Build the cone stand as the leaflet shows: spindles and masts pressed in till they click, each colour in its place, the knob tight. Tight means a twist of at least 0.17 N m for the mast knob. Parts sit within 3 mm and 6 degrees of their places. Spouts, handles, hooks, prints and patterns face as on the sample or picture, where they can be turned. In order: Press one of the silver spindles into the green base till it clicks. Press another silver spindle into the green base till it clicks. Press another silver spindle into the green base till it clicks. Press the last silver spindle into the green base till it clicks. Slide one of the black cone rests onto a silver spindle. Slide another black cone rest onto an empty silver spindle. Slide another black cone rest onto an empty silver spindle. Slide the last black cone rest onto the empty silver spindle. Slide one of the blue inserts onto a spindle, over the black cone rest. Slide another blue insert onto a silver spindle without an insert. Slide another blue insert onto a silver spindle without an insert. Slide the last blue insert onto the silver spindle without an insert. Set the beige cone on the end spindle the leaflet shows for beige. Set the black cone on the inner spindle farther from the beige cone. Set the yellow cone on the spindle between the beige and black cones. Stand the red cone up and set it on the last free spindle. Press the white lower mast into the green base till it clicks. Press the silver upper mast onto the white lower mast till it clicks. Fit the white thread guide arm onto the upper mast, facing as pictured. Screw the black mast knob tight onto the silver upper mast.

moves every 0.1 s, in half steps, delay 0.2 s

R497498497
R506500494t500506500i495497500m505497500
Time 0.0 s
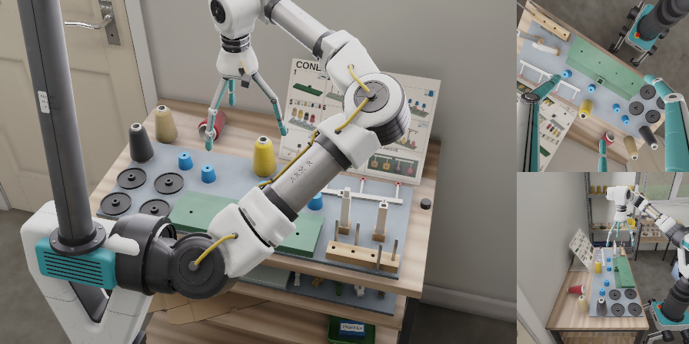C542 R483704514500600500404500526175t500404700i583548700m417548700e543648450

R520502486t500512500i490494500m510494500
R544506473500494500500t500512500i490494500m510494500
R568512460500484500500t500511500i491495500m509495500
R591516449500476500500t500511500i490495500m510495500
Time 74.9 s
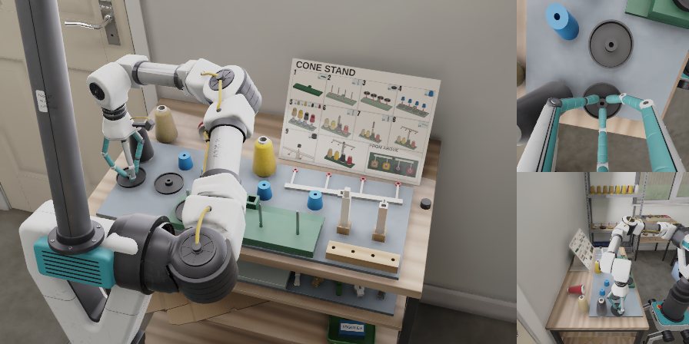C542 R404765546500600500443500418016t500486699i511507700m486507699e481673501

R583414448
R605432438
R615446431
R620456428
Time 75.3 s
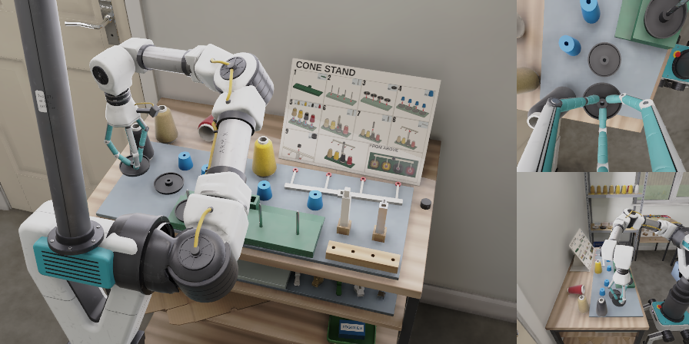C542 R414751540500600501443500418015t500486699i511507700m487507699e494663496

R622460427
R622460427
R622460427
R620460425e613488412
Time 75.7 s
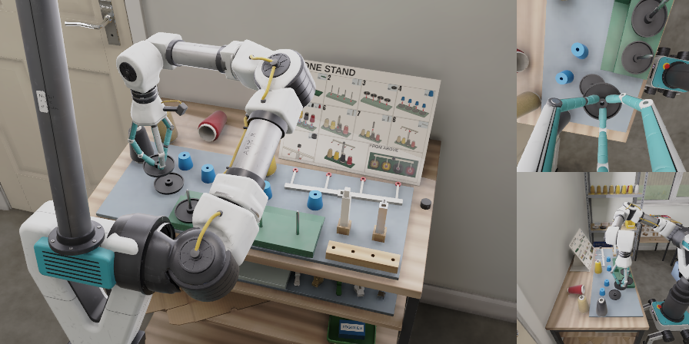C542 R433744529499600501443500418015t500486699i511507700m487507699e514659485

R620462425t500509497i488492495m510494496e610490404
R620460425t500510497i486491495m512493496
R622462427t500507498i490493496m508495497
R622462427
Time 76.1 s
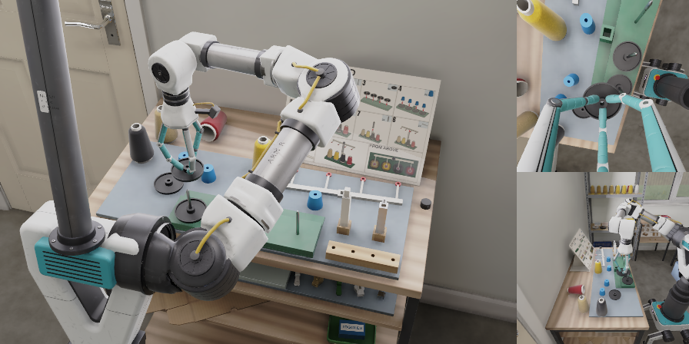C542 R453738517499600501443500418015t500486699i511507700m487507699e532656470

R620462428t500508498i490493496m509495497
R622468427m508495497e584522377
R620478428e576530376
R605510435
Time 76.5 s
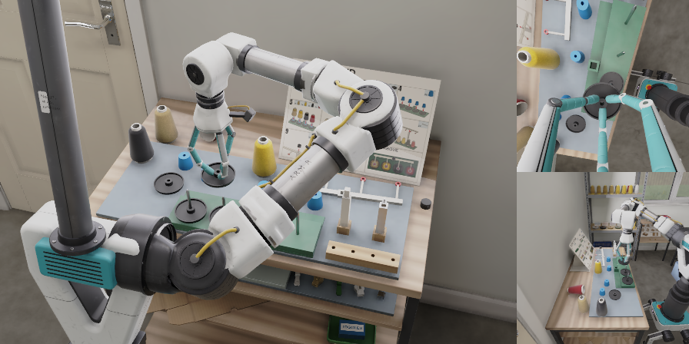C542 R473732506499600501443500418015t500486699i511507700m487507699e548659452

R582542449
R550560468
R524558484
R507538493
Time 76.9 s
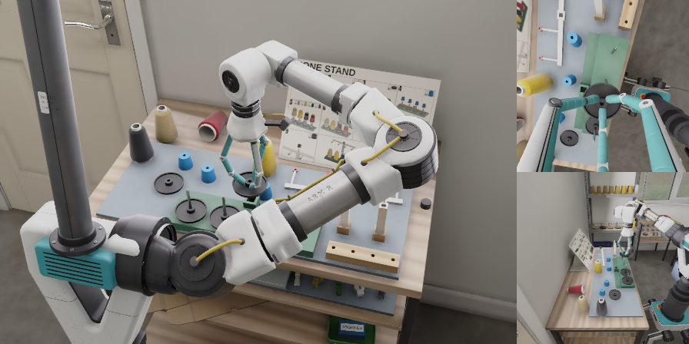C542 R490734496499600501443500418015t500486699i511507700m487507699e557666436

hold
hold
hold
hold
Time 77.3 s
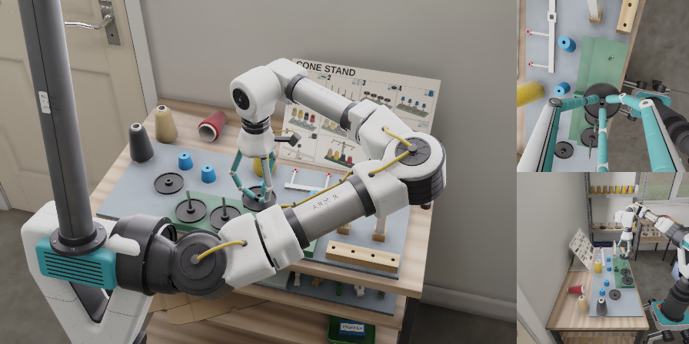C542 R492741495500600500443500418015t500486699i511507700m487507699e558668436

R497510497500500497500
R497524497500500494500
R497544497
R497560497
R497580497e506528508
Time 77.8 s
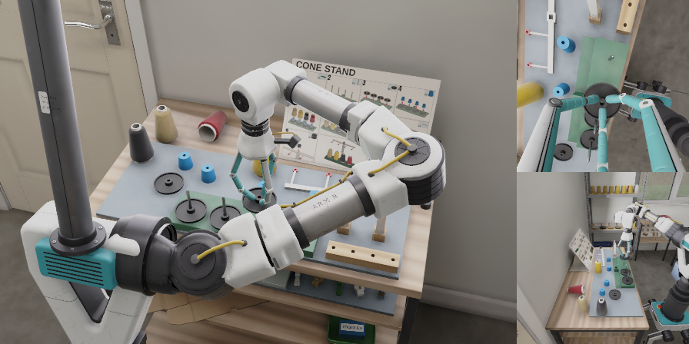C542 R492743495501600500443501418015t500486699i511507700m487507699e558669437

R499590499e504534510
R499582499e503528508
R497562500500500500500
R499536499
